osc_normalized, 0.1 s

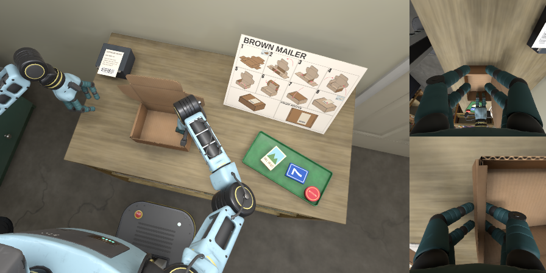R 517 -131 878, 0 0 -100, -1 100 0, 10, tips 19 -13 128, 19 12 128, -19 13 128, -19 -13 128. L 497 209 1017, 0 -31 -95, 100 0 0, 25, tips 19 21 131, 19 -21 131, -19 -21 131, -19 21 131. Base. Camera 238 -248 1840, 27 6 -96, 22 -97 0

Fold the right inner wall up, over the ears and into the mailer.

[-0.005, -0.001, 0.058, 0.075, 0.001, 0.006, 0.63, 0.000, 0.025, 0.002, 0.000, -0.012, 0.002, 0.000, -0.016, 0.001, 0.000, 0.010, 0.001, 0.000, 0.000, 0.000, 0.000, 0.000, 0.000, 0.54, 0.000, 0.000, 0.000, 0.000, 0.000, 0.000, 0.000, 0.000, 0.000, 0.000, 0.000, 0.000, 0.000, 0.000, 0.000]
